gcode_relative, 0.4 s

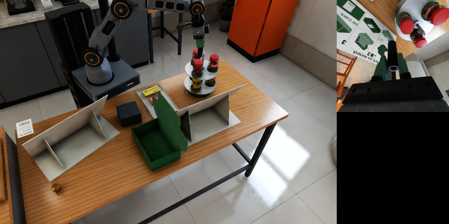R 438 416 1213, 16 12 -98, -65 76 -1, 25. Base. Camera 1159 -432 1864, -52 45 -73, 66 76 0

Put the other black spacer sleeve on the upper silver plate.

G91 G1 X-38.0 Y93.8 Z-25.1 A0.1 B0.1 C5.2 S0.4
